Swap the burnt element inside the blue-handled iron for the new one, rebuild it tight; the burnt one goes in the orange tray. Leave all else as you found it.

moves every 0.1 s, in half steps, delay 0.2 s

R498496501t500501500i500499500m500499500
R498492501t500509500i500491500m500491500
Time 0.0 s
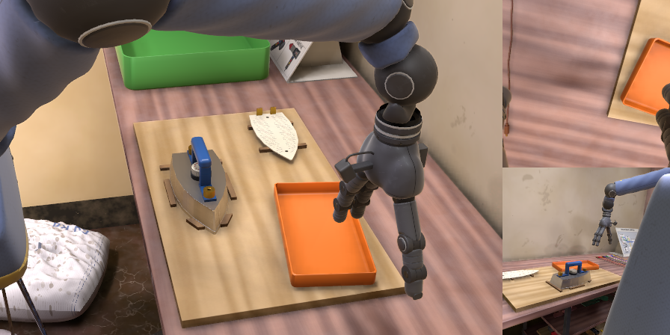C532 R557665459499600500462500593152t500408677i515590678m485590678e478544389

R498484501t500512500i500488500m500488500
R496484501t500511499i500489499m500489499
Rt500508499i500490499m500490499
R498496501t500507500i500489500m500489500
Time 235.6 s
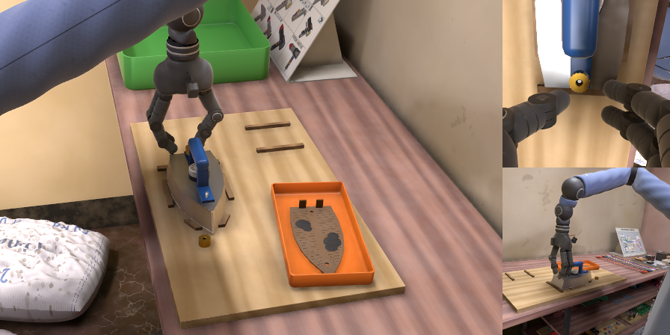C532 R478686566501600499403500475034t500471676i515527678m485528678e498559466

R508498467
R509498478t500504499
R515498508t500504499
R516498537e502502533
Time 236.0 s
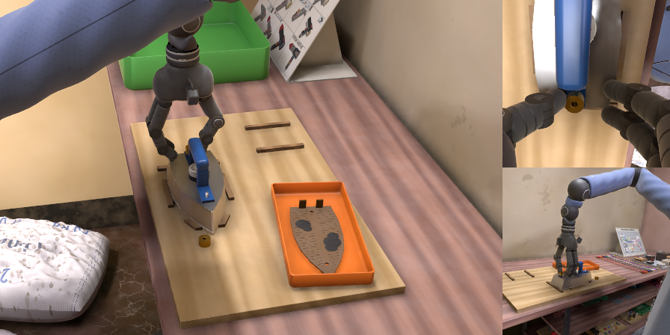C532 R479686558500600500403500475036t500469677i515527678m485528678e499560458

R493498548t500500501e499498547
R470498540t500499500e499498541
R471498511e499502512
R486496482e502502482
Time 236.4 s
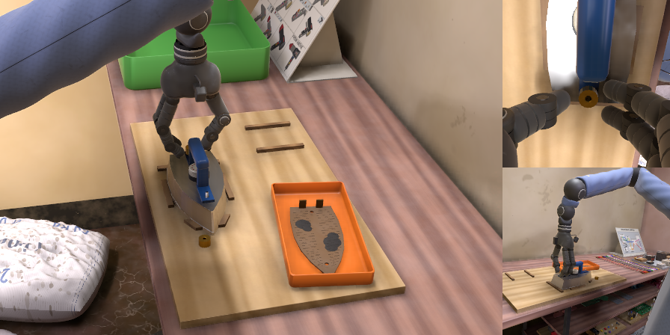C532 R480686565500600500403500475034t500471677i515527678m485528678e499560466

R498498467e504504464
R504498466
R507500469t500504500
R510498476
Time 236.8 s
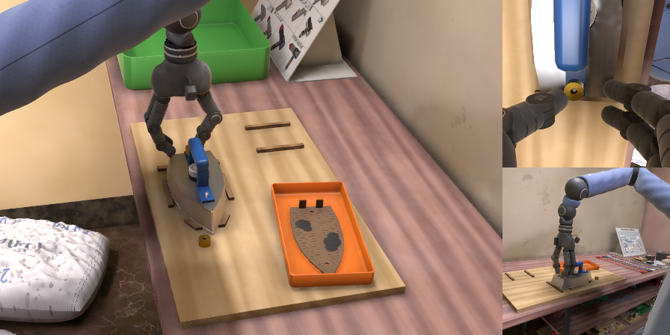C532 R478686562501600500403501475037t500468677i515527678m485528678e499559463

R515498506t500505500
R516498537
R494498550t500500499
R470498540t500499500e496496542
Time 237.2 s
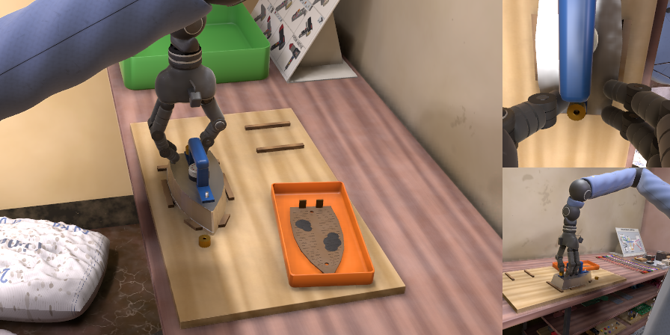C532 R481686558500600500403500475033t500471677i515527678m485528678e499560458

R471496511
R486496482
R500498467
R504500466
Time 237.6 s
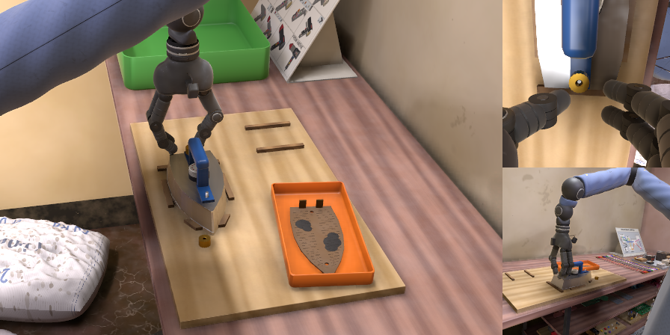C532 R478686566501600499403500475033t500471677i515527678m485528678e498559466

R508500467t500503499
R510498476t500504499
R515496508t500504499
R518496535
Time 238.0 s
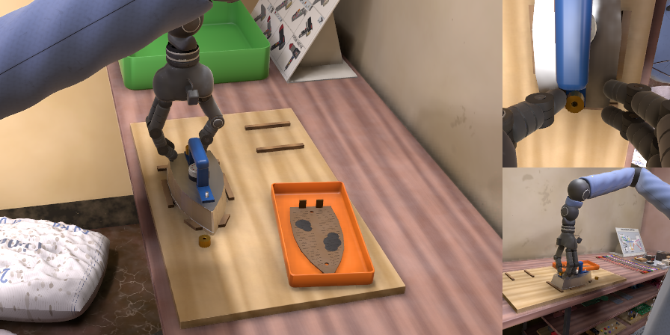C532 R479686559500600500403501475037t500468677i515527678m485528678e499560459

R512500536t500500499
Rt500499500
Rt500499500
hold
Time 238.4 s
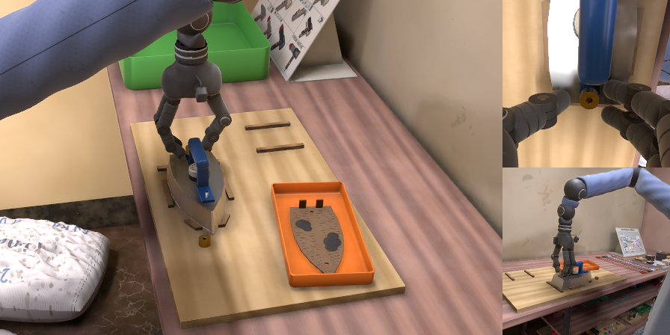C532 R482686563500600500403500475033t500472676i515527678m485528678e500561462

hold
hold
R497498503
Re498498501
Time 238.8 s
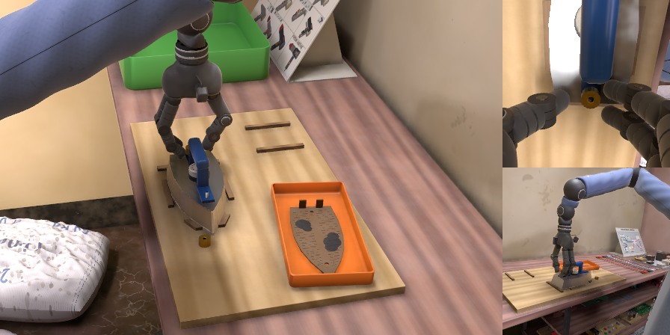C532 R483686563500600500403500475034t500471676i515527678m485528678e500561462

hold
hold
hold
hold
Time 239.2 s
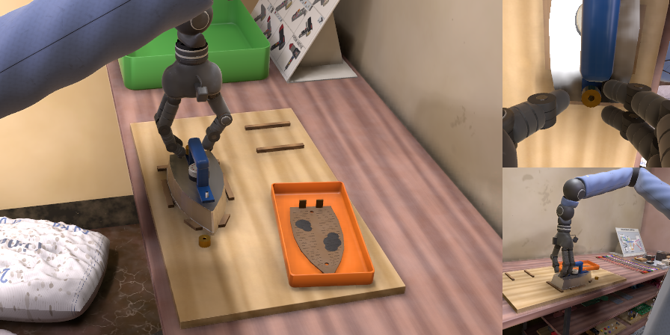C532 R482686563500600500403500475034t500471676i515527678m485528678e499560462

R477498511
R458498519
R466498504
R484498482
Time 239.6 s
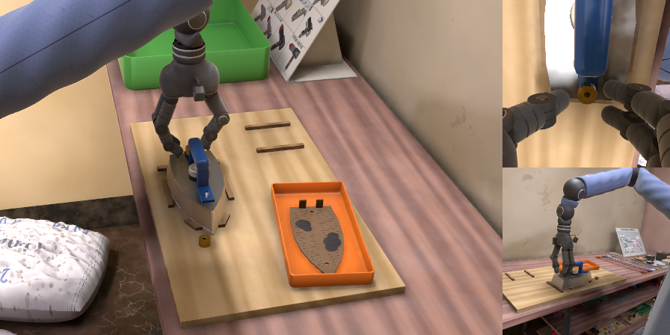C532 R480686564500600500403500475034t500471676i515527678m485528678e499560463

R498498467
R505498462
R506500465t500507499e502504464
R508498475t500508499e502502474
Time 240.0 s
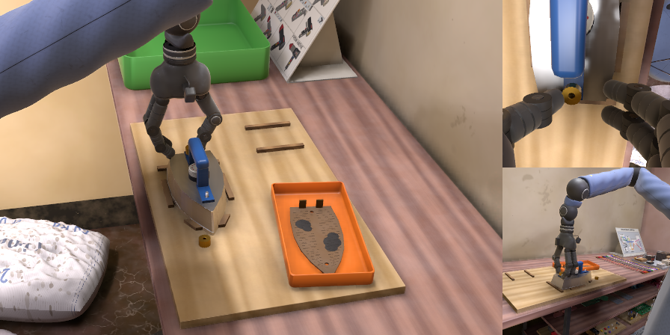C532 R478686561501600500403501475040t500465678i515527678m485528678e499560462

R515496508t500507499e501504502
R517498539t500502500e503506531
R494500550t500499500e501502546
R472498541
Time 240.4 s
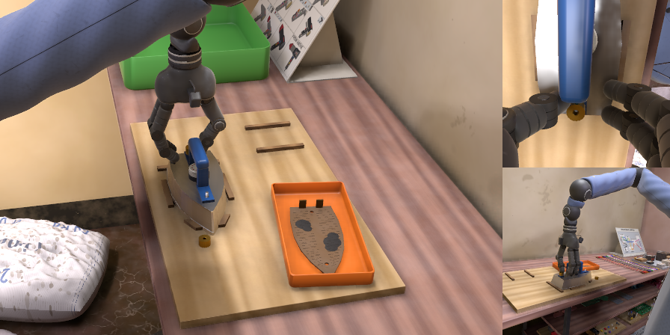C532 R481686560500600500403500475032t500473677i515527678m485528678e499560460

R469498509500500500500
R484496482
R498496467
R505498462
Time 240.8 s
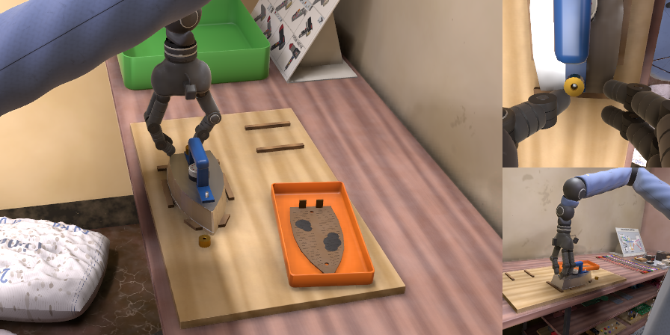C532 R477686563500600500403500475036t500469677i515527678m485528678e499560464

R508500465t500505499
R510498476t500506499
R515498508t500506499e501502502
R515498539t500502500e500500533
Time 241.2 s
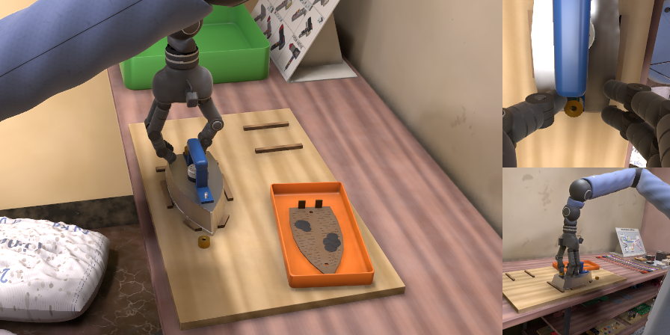C532 R479686557500600500403500475034t500470677i515527678m485528678e499561457

R494498550t500499500e501500548
R472498539e501500539
R471498510
R484496482
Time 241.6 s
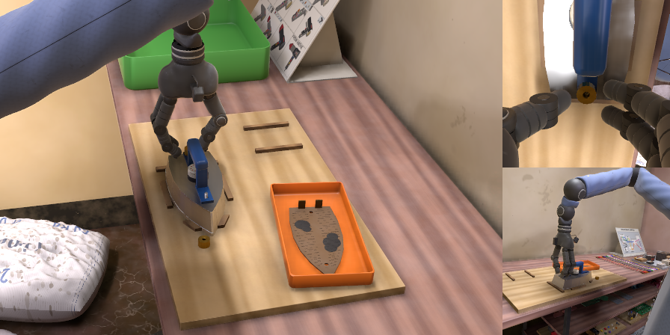C532 R480686564500600499403500475033t500472677i515527678m485528678e499560463

R498496467
R504498466
R508500467t500504499
R510498476t500505499
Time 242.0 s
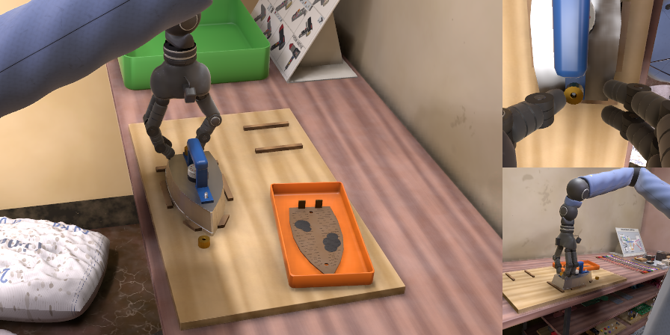C532 R478686561500600500403500475038t500467678i515527678m485528678e499560462

R515496506t500505499
R515498539t500502500e501502531
R494500550t500499500e499498549
R470498540t500499500
